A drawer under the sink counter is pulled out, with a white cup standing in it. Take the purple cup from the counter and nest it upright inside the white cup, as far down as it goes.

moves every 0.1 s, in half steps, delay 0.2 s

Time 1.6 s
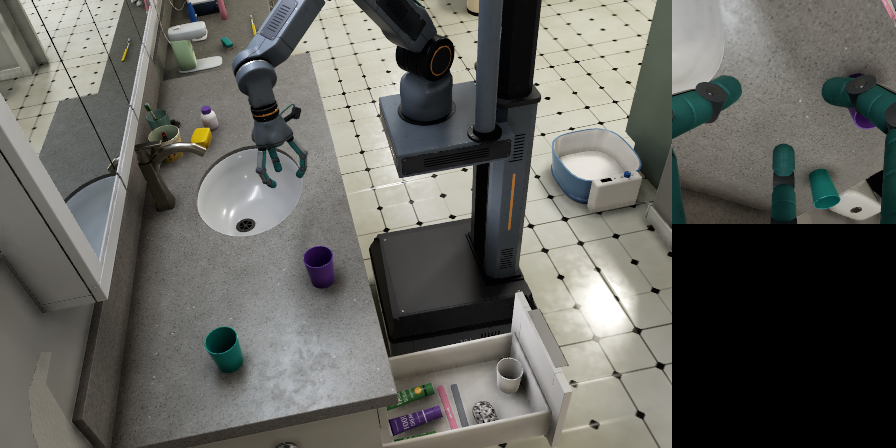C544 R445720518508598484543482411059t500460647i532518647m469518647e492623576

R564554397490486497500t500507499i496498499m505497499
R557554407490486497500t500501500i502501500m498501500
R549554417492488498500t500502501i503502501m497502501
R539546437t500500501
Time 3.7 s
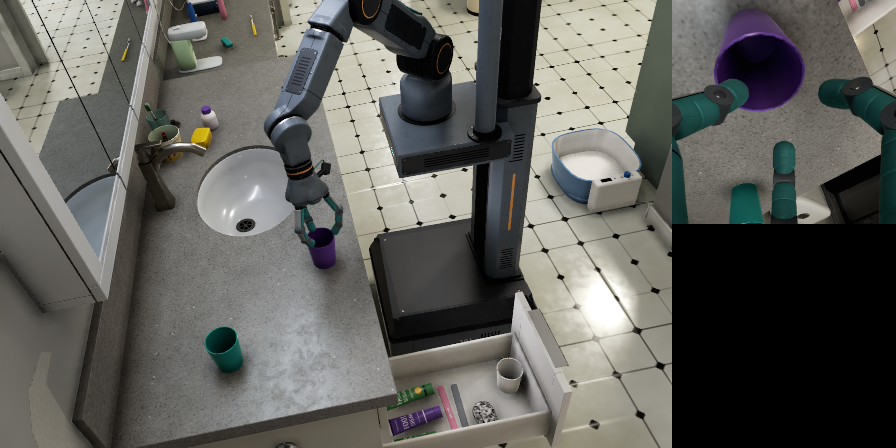C544 R462736490512597478553475419054t500464647i530518647m470518647e494634558

R503500549t500507500i495497500m505497500
R503502562497498501500t500505499i493496498m507496498
R505518563t500503500i497498500m503498500
R506538554t500504499i495497498m505497498
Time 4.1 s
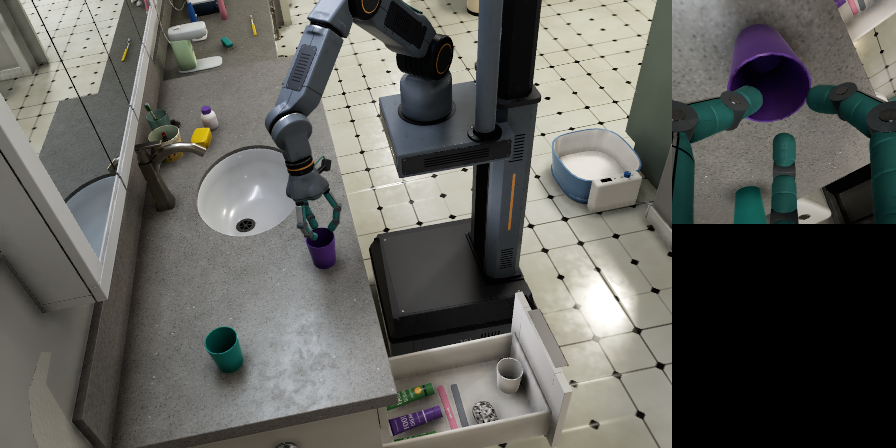C544 R462737496512597477553475419035t500475647i522513647m478513647e494631562

R509554530t500507498i492496497m508495497
R510562509t500501500i500500501m499500500
R508554496t500498501i502501502m497501502
R506542494t500497501
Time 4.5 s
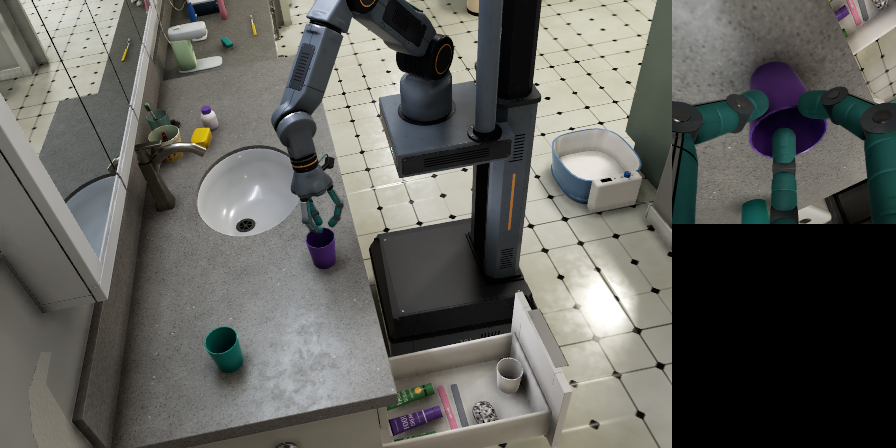C544 R464744502511597477554474420021t500480645i516509645m484509645e493631563

R505524497
R502510501
hold
hold
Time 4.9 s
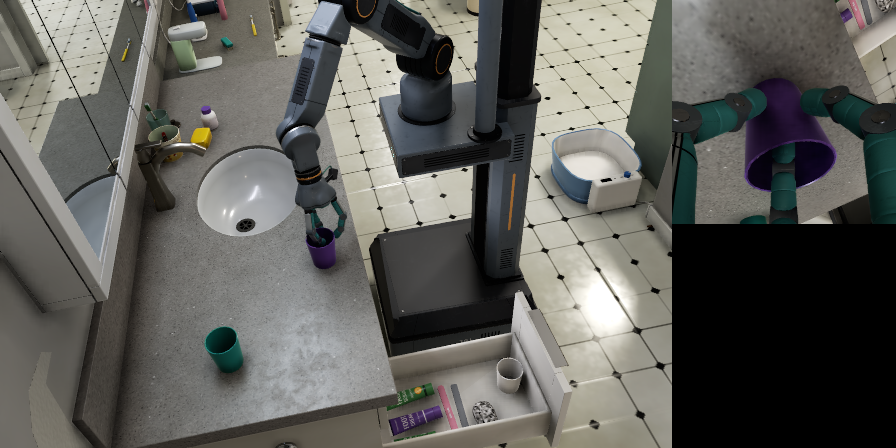C544 R464750501511597477554475420028t500477646i519511647m481511647e491634560

hold
Rt500505500i495497500m505497500
hold
Rt500505500i495497499m506497499
Rt500505500i495497499m506497499
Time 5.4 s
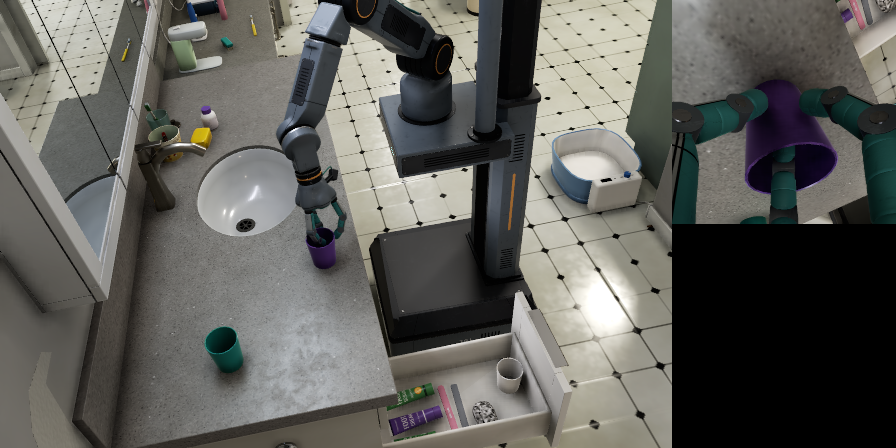C544 R464750501511597477554475419021t500481646i516509647m484509647e491634560

Rt500505500i495497500
Rt500505500m504498500
Rt500505500i496498500m504498500
Rt500505500i495497500m504498500
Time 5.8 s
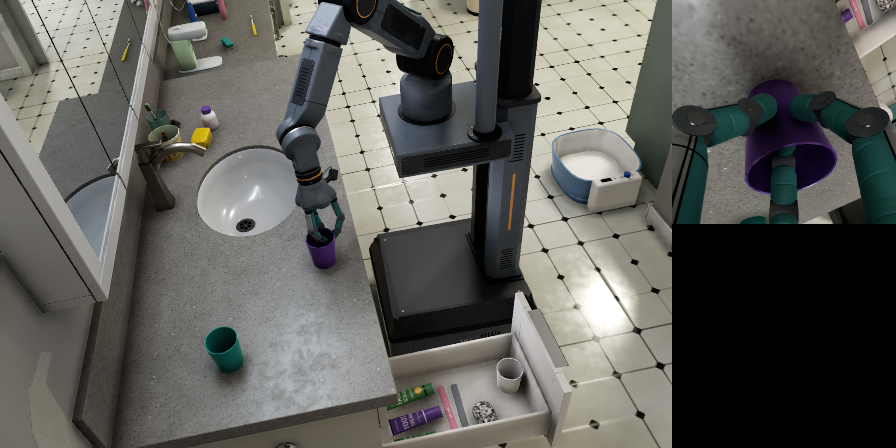C544 R464750501511597477554475419009t500487646i511506647m489506646e491634560

Rt500505500i495497500m504498500
Rt500501500i498499499m501499500
Rt500503498i495497496m506497497
Rt500506496i491495493m510494493
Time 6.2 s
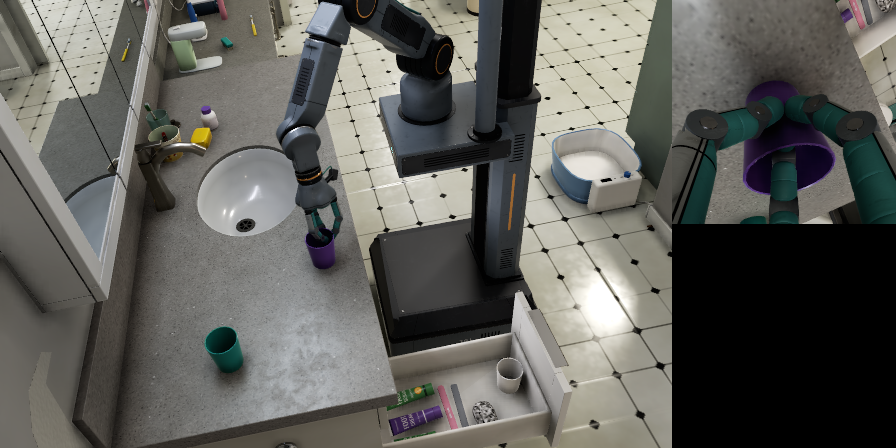C544 R464750502511597477554474419003t500491647i508505648m491505648e491634560

Rt500508495i488494493m512493492
Ri489495494
hold
hold
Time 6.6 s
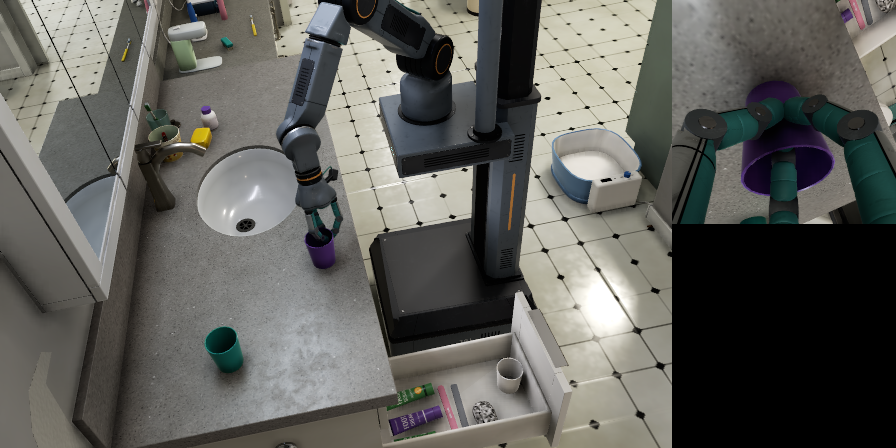C544 R464750501511597477554475419001t500492646i507503646m492504646e491634560

R501488503
R501474503
R505458504
R508448507
R512446508
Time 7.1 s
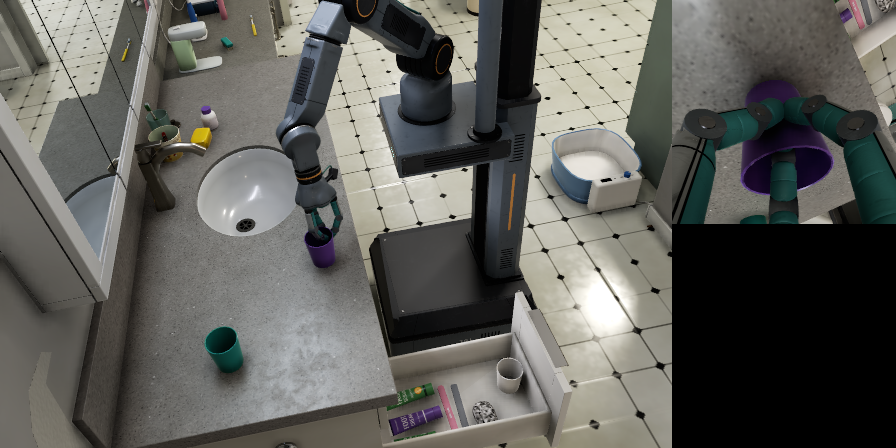C544 R464748502511597477553474419001t500492646i507503646m492504646e492632561

R513454511
R510468507
hold
hold
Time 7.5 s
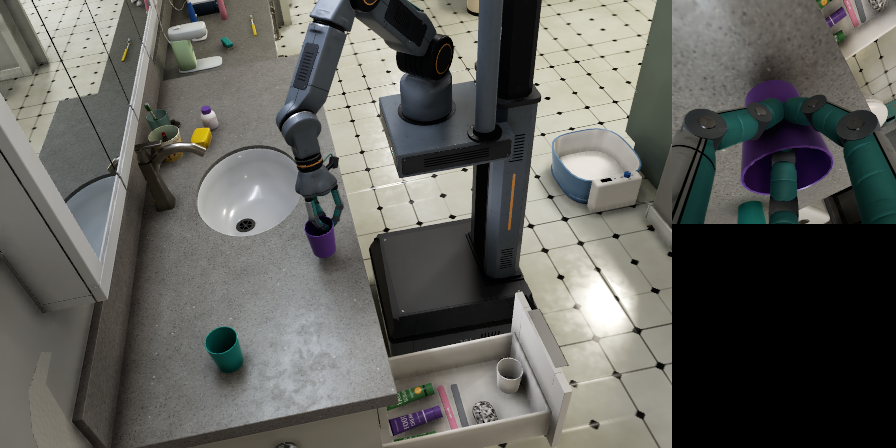C544 R466740503511597477554475419001t500492646i507503646m492504646e496628565

hold
hold
R522498497500494500500i490497494
R547498490500486500500
R582498480500480500500
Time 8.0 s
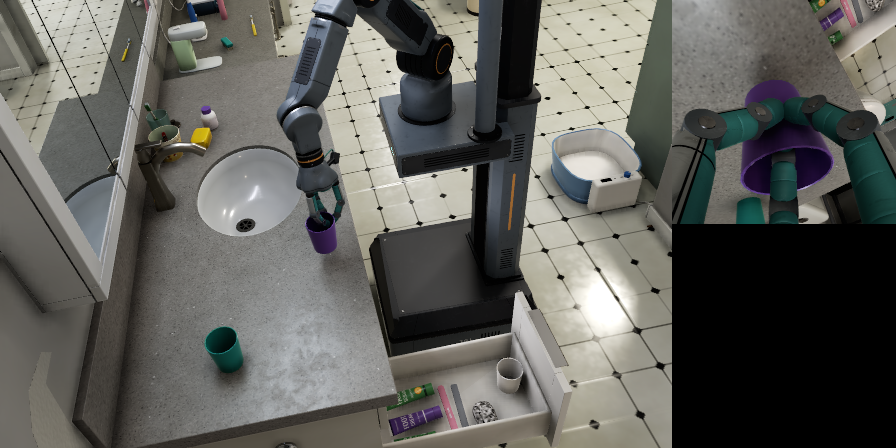C544 R467739503511597477554475420001t500492646i507503646m492504646e496627565

R605498473500476500500
R624500468498472499500
R633502465498468499500
R637508464498466499500
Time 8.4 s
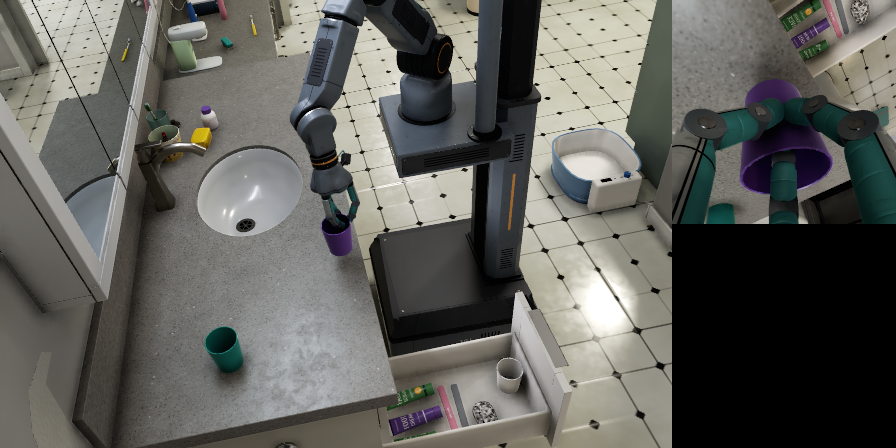C544 R480739499514597479563475426001t500492646i507504646m492504646e503626562

R638512462498464499500
R635520463498462499500
R635528465498462499500
R631536464498460499500
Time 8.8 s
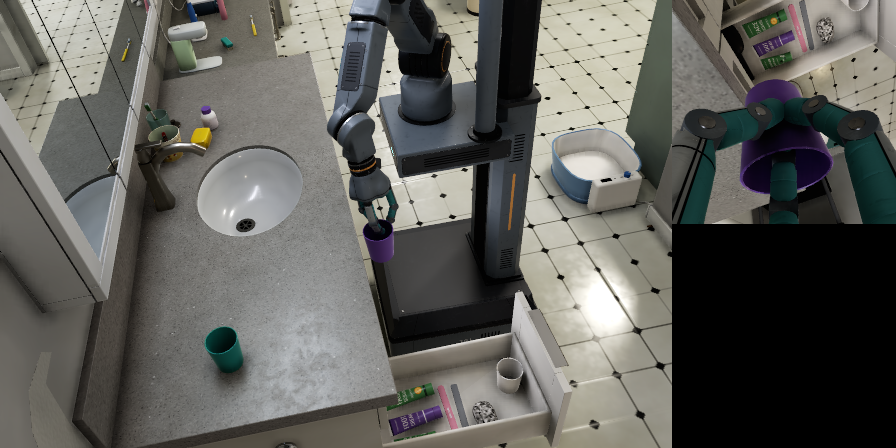C544 R503741492518597481576474440001t500492646i507504646m492504646e514626557

R629546465498460499500
R625556464498460499500
R622566467498460499500t500506497i491498496m510494494
R613578469498462499500i490497495m511493493
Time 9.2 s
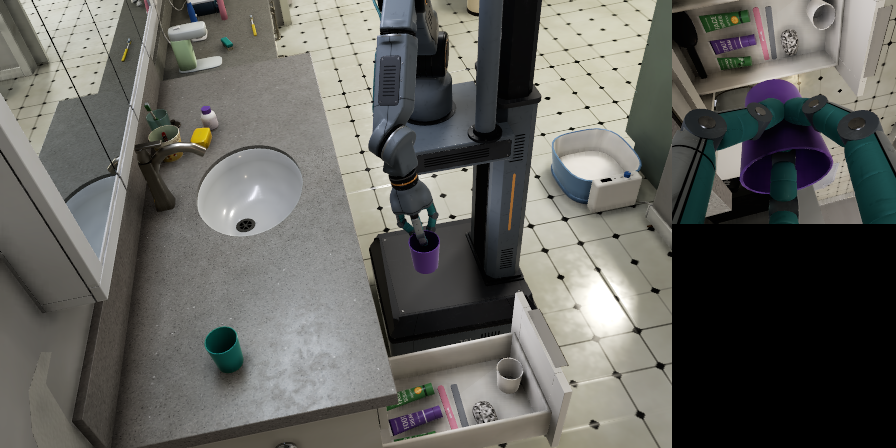C544 R525748486521597485588474459001t500492646i507504646m492504646e523631548

R605588473498462499500m512493493
R594600475498464499500
R587608477498464499500
R574618479498468499500
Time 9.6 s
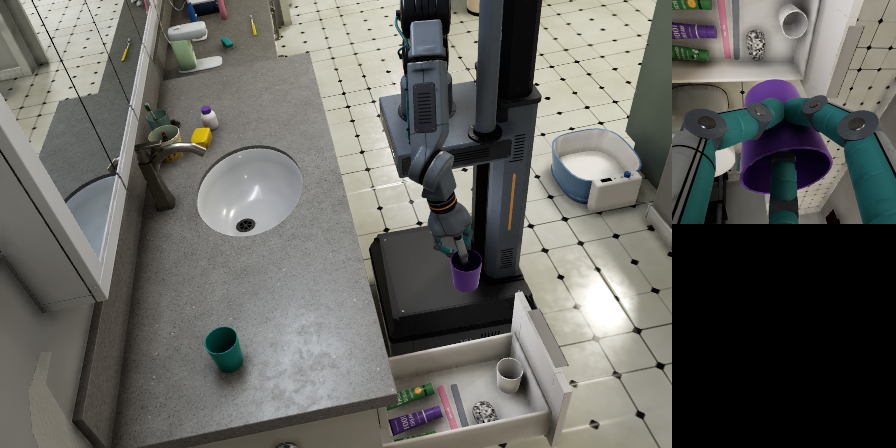C544 R545761481524597490595475480001t500492646i507504646m492504646e533643537

R564624483498470499500
R552630487498474499500
R543634491498476499500
R532636493498484499500
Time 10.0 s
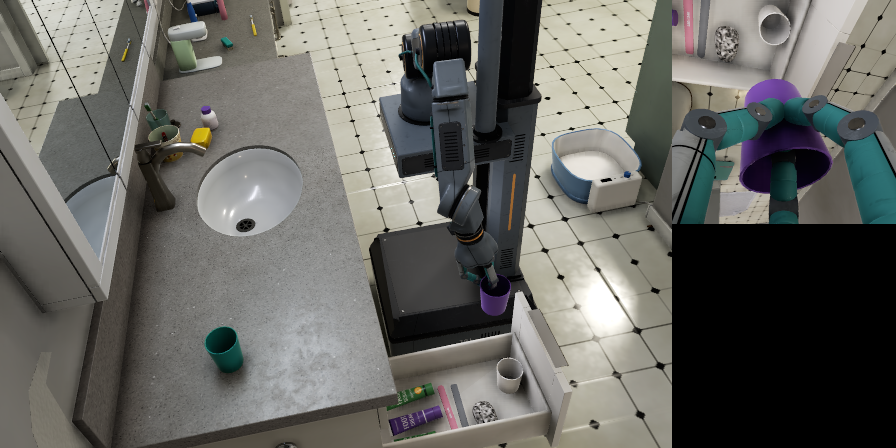C544 R557781477525597495597475499001t500492646i507504646m492504646e540660527

R523638495498490499500
R514640496
R509640499
R504634499
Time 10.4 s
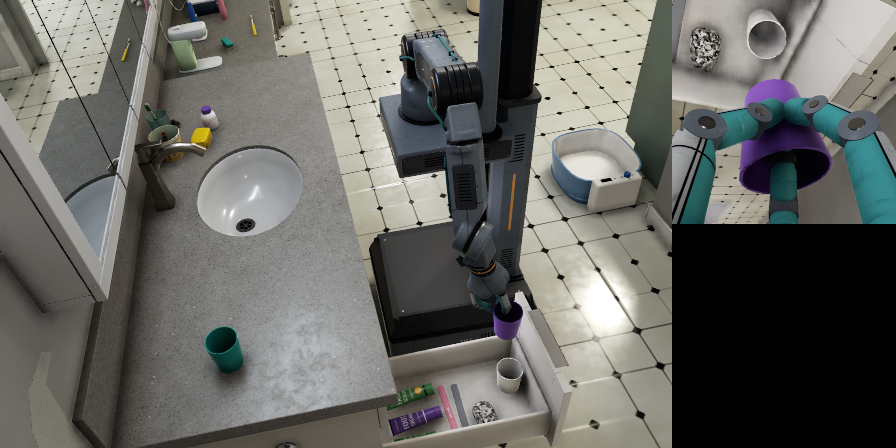C544 R563805475526597497596474508001t500492646i507504646m492504646e543681520

R502622501
R499598502
R499572502
R499542502
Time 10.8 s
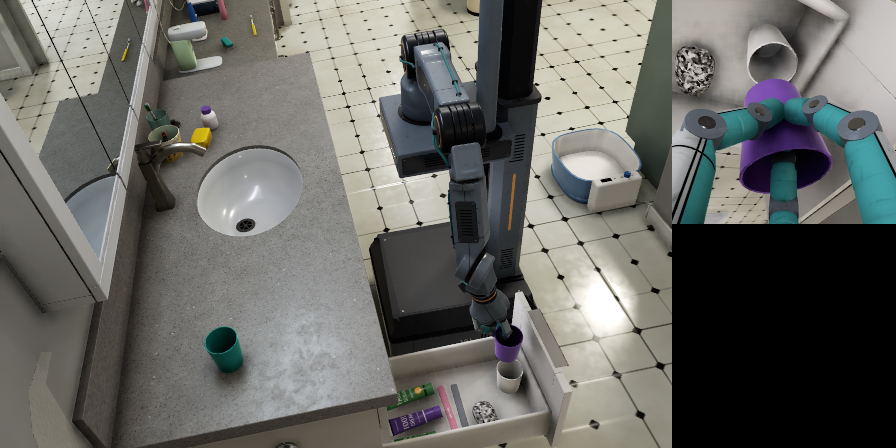C544 R564827475526597497596474508001t500492646i507504646m492504646e544701518

Rt499504498i494499497m509495494
hold
Rt499504498i494499498m510495494
Rt499504498
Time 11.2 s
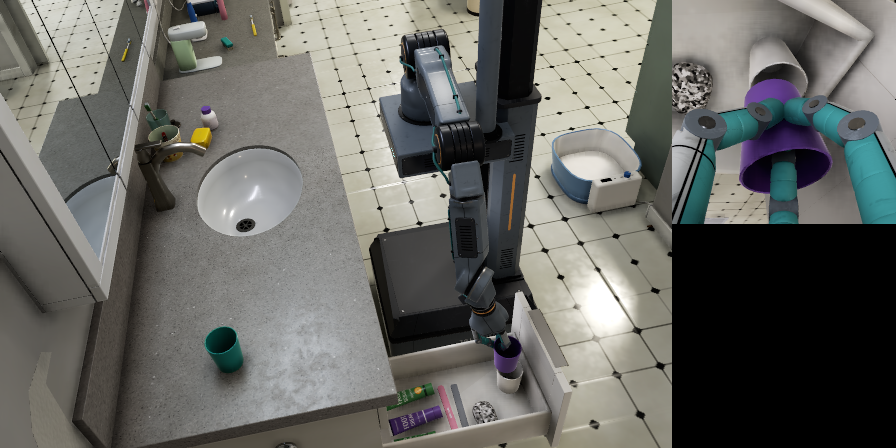C544 R564835475526596496596474508001t500492646i507504646m492504646e544707518

hold
R503502503
R511510506497500501500
R517522505496500501500
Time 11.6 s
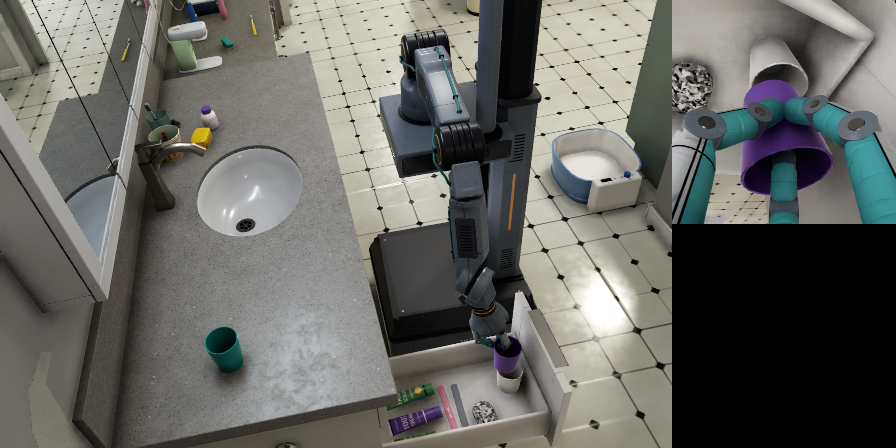C544 R564835475526597496596474508001t500492646i507504647m492505646e544707518

R519532506
R513540504496500499500
R508542502496500499500
R501538503
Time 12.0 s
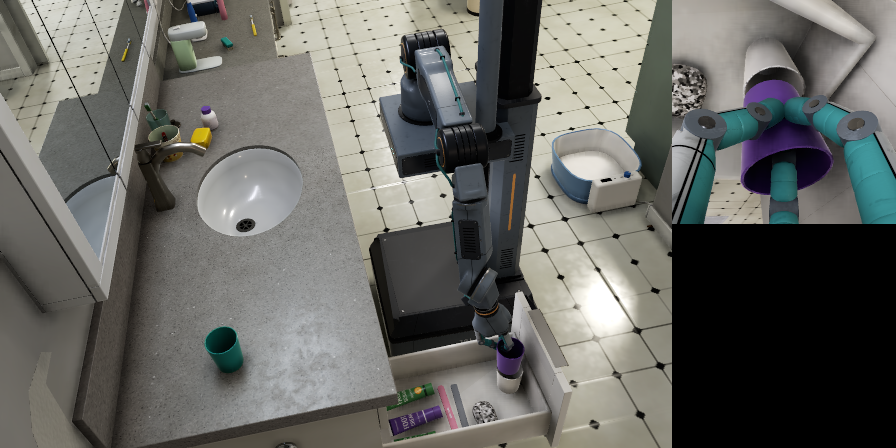C544 R567839476525597495596475509001t500492646i507504647m492505646e546711519

R499530502
R499522502
R499518502
R500512500
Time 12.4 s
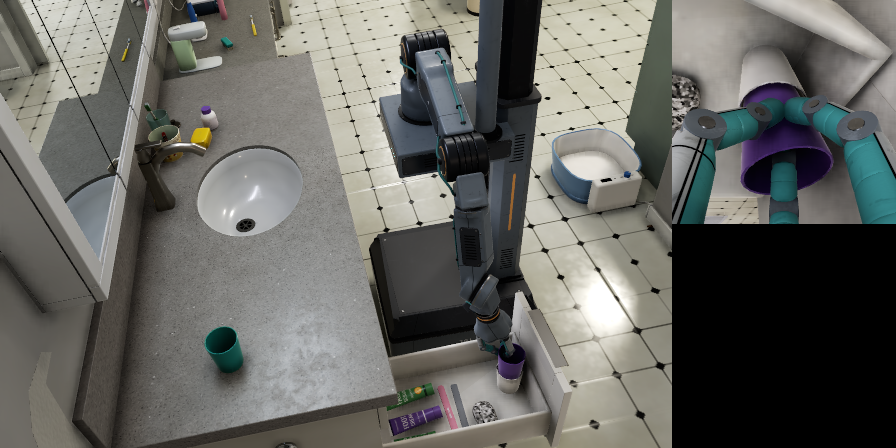C544 R567845476526596494596475509001t500492646i507504647m492505646e546717519

hold
Rt499504498m511494493
R499502502t499505498i492498496m512493493
Rt499506497i490497495m512492492
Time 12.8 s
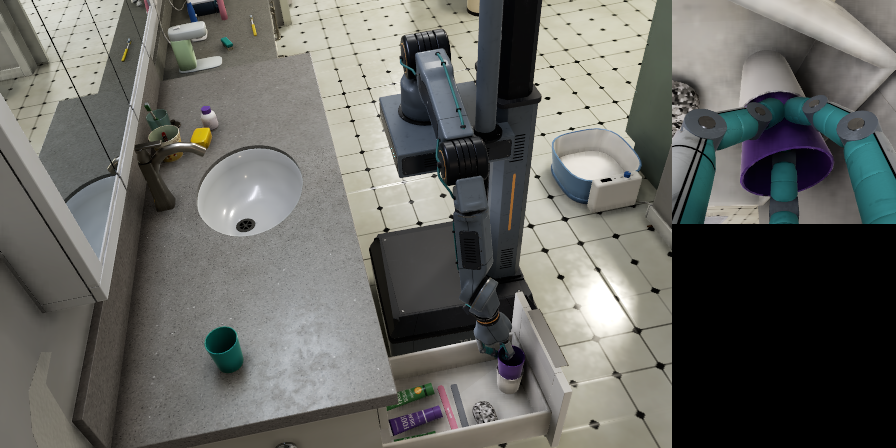C544 R567847476526596493596475509001t500492646i507504646m492505646e546719520

Rt499506497m512493493
Rt499504498i493498497m509494495
Rt500501499i498499499m503498498
Rt500499500i501501500m499501500
Rt500497500i503502500m497502500
Rt500495500i504503500m496502500
Rt500492501i507504500m495503500
Rt500494501i505503500m497502500
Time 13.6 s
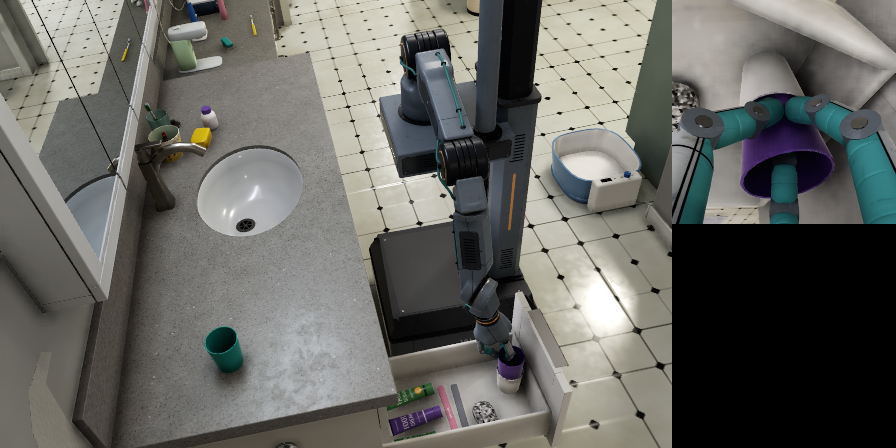C544 R567848476526596493596475509007t500489645i510506646m489507646e546719520

Rt500497501
Rt500497500i503502500m497501500
R499488502
R499476502t500496500i504502500m496502500
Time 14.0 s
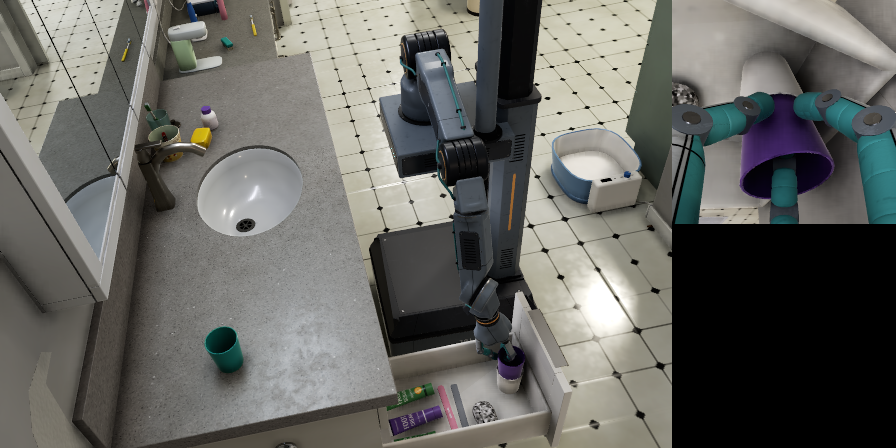C544 R567848476526596493596475509018t500483647i515509646m486509646e546719520

R500454500
R497436501t500495500i504502500m496503500
R493418502
R487404502t500495500i504502500m495503500
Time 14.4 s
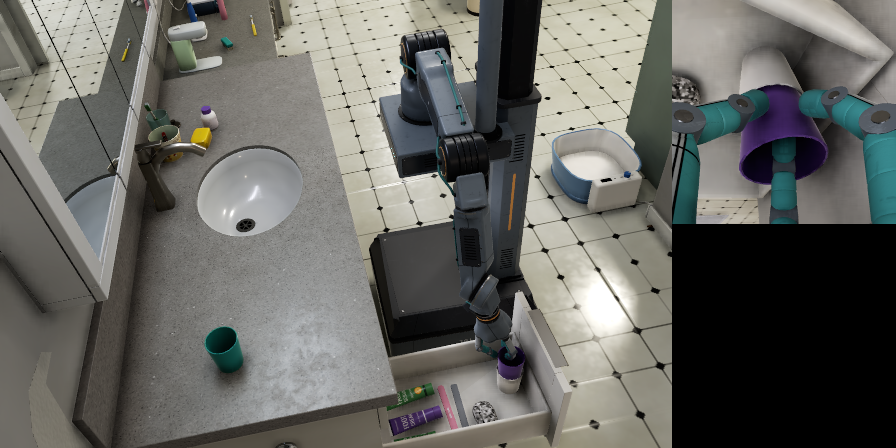C544 R567842476526596493596475509027t500478646i518511646m482511646e546713519

R478396503
R471394505t500495500i505503500m495502500
R467400506t500497500
R468408507t500495500i505503500m496502500
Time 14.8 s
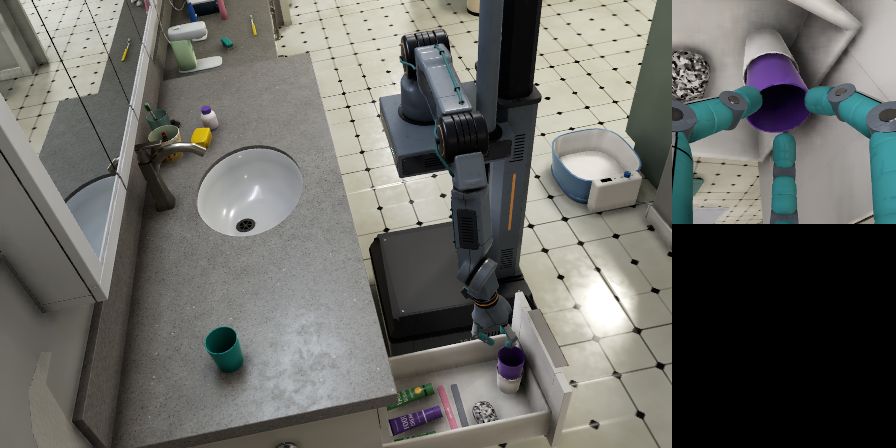C544 R564826476526596493596475509037t500473646i523513646m477513646e544696518

R473424506t500497500
R480442504
R486464504
hold
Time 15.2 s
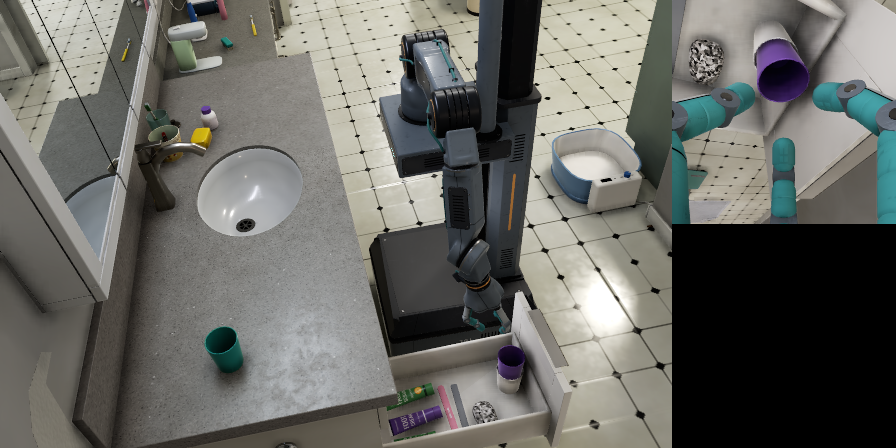C544 R560812477526596493596475509046t500469646i527516646m473515646e541683520

hold
hold
hold
hold
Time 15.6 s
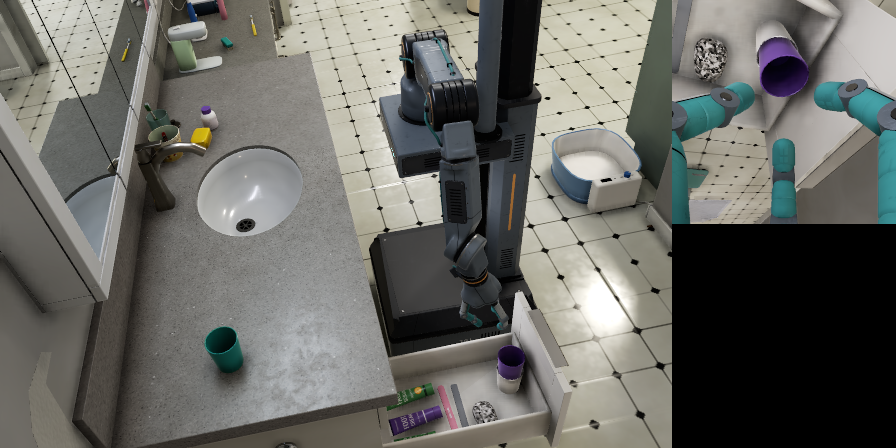C544 R559810477526596493596475509047t500469646i528516646m473515646e540681520

hold
hold
hold
hold
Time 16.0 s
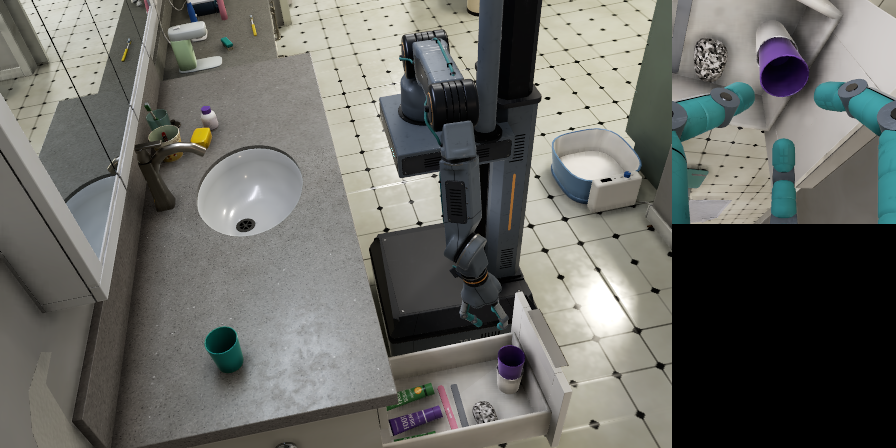C544 R559810477526596493596475509047t500469646i528516646m473515646e540681520

hold
hold
hold
hold
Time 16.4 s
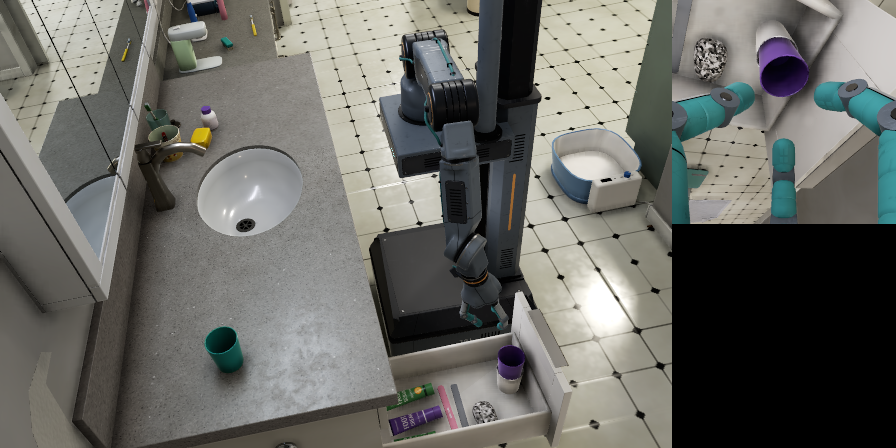C544 R559810477526596493596475509047t500469646i528516646m473515646e540681520

done
